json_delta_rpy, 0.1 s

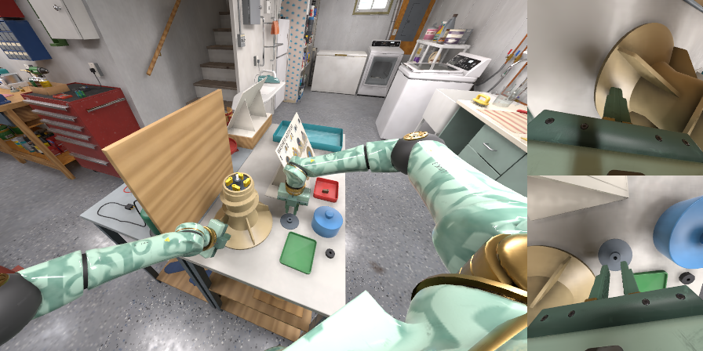R 462 -331 892, 0 -1 -100, -69 -73 1, 21. L 492 -69 851, 32 -49 -81, 45 -67 59, 0. Base. Head -26 41. Camera 119 -38 1454, 68 -34 -65, -44 -90 0

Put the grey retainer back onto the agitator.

{"right": {"position": {"x": 0.0, "y": 0.2, "z": -6.2}}, "left": {"grip": 0.01}}
